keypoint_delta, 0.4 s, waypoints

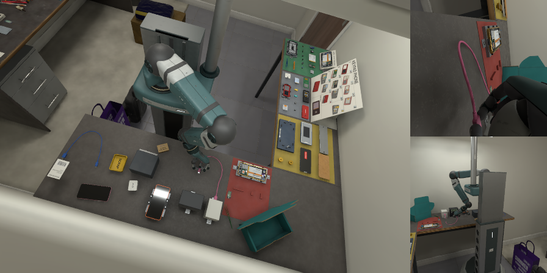R 114 1063 299, -12 80 -59, 98 1 -18, 2, tips 17 35 107, 18 58 108, 7 45 63. Base. Camera 1102, 12 89 43, 99 -14 0

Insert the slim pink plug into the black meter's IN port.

R500501498504500499495499500t503521486i505479484m500500500 B546500500
